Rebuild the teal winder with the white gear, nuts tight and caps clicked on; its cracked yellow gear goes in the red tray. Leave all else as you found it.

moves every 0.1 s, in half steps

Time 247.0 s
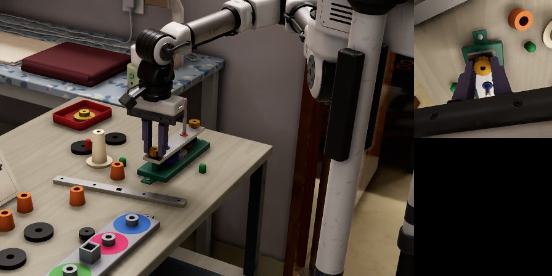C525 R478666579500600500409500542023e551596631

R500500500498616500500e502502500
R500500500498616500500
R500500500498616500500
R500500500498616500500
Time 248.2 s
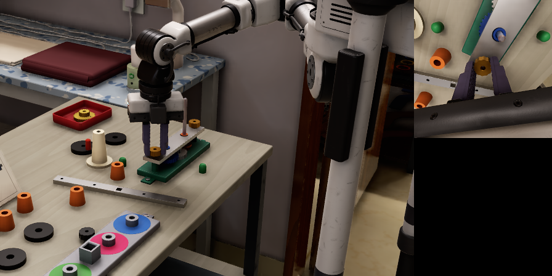C525 R478666579500600500599500510023e550593631

R500500500498616500500
R500500500498616502500
R500500500498590502500
R500498500498546500500
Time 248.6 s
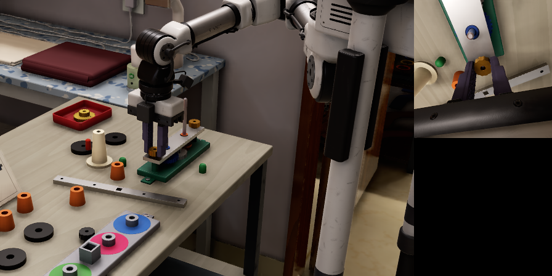C525 R478666579500600500582500443023e551593631

hold
hold
R500498500500500500511
hold
hold
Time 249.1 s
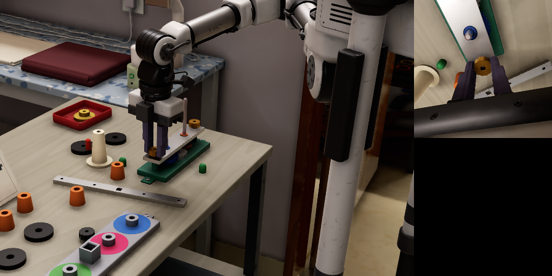C525 R478666579500600500581500442025e551592631

hold
R500500500
hold
R500502500500492500500
R500500500500456500500
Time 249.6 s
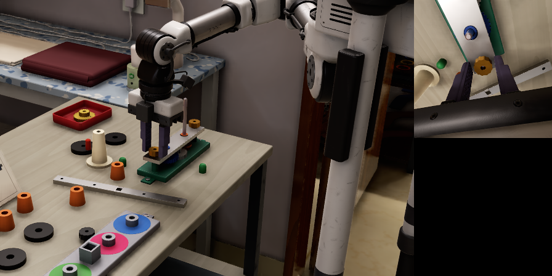C525 R478666579500600500582500443034e551592631

R500500500500418500500
R500500500500398500500e502508502
R500500500502394500500
R500500500502392502500
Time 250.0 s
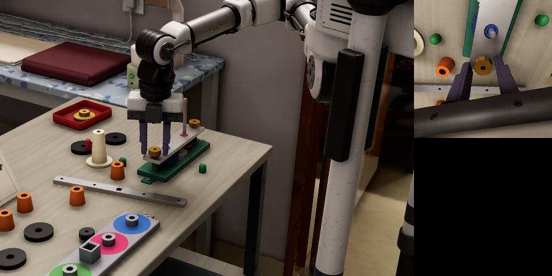C525 R478666579500600500600500506034e551593631

R500500500500392502500
R500500500500392500500e502510502
R500500500502392500500
R500500500502392500500
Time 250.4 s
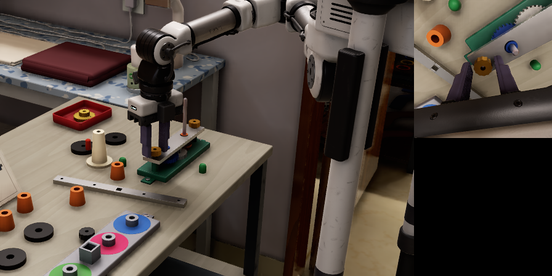C525 R478666579500600500567500574034e551595631

R500500500500392500500
R500500500500394500500
R500500500500394500500
R500500500502392500500e502506502
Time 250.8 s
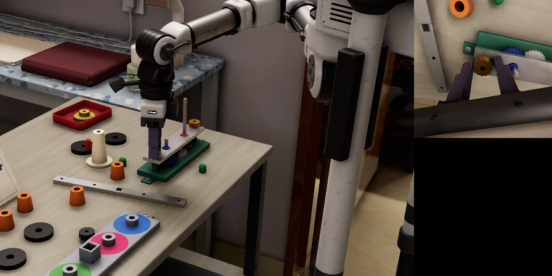C525 R478666579500600500497500600034e551595631

R500500500502392502500
R500500500500392500500
R500498500500392500500
R500500500500392500500
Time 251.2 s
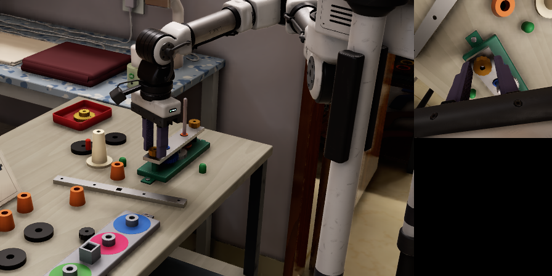C525 R478666579500600500434500575034e551596631

R500500500500392500500
R500500500502394500500
R500500500502394502500
R500500500500392500500e502506502
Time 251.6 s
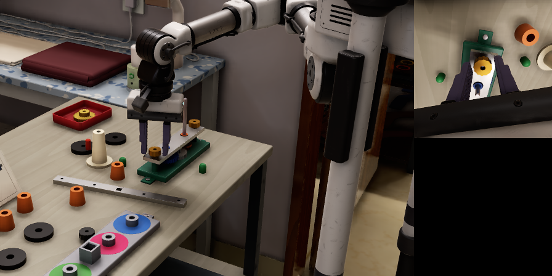C525 R478666579500600500400500499034e551596631

R500500500500392500500
R500500500502392500500
R500500500502392500500
R500500500502392500500e498510500
